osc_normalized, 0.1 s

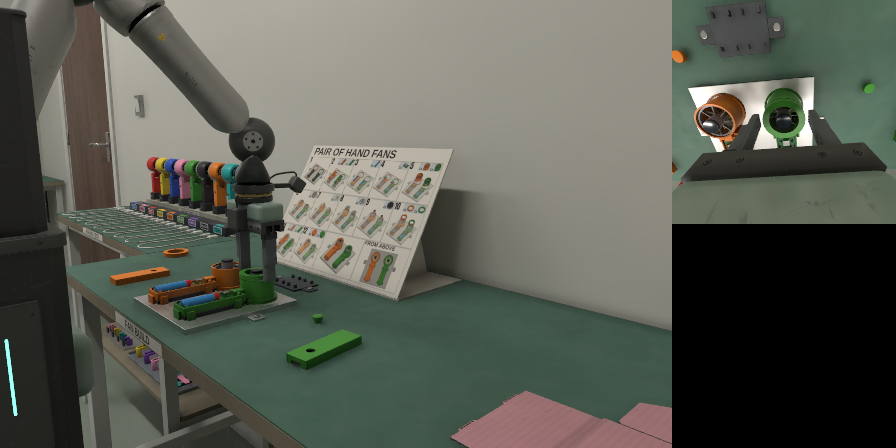R -61 -397 63, 0 0 -100, -100 0 0, 69. Base. Camera -834 82 304, 75 -64 -18, -65 -76 -1

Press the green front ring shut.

[0.000, 0.000, 0.025, 0.000, 0.000, 0.000, -0.25, 0.000, 0.000, 0.000]
